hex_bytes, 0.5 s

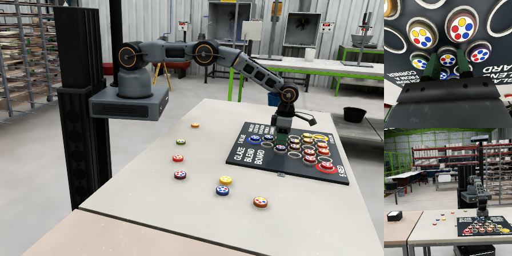R 365 432 1061, 0 100 1, -31 1 -95, 36. Base. Camera 464, 1 35 94, 100 -4 0

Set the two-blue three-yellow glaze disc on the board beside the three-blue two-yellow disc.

7F18097A78008007E471E800800800
